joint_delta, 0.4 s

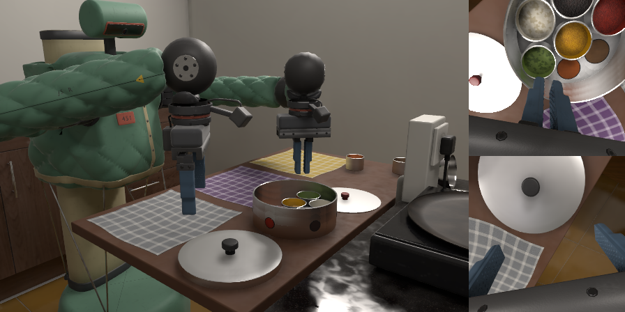R joints 95 62 -81 95 93 -102 4, 789 -471 913, 0 0 -100, 50 -87 0, 110. L joints 91 7 -79 74 88 -100 11, 852 -165 886, 1 -1 -100, -82 -57 0, 9. Torso joints 441. Base. Camera 1189 -958 1146, -53 81 -26, 84 54 -2

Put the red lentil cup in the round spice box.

R499501499500499502500500 L494580505564506494539501 T502
